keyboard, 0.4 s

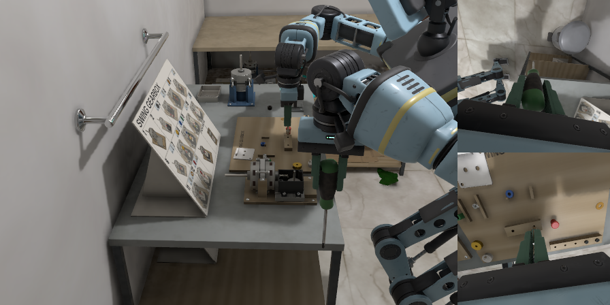R 157 645 1266, 0 100 0, 7 0 100, 4. L 165 485 702, 1 100 0, -98 1 21, 32. Base. Camera 721, -2 51 86, 100 3 0

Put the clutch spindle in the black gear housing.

R> a8 r32 s66 x4 L> x32
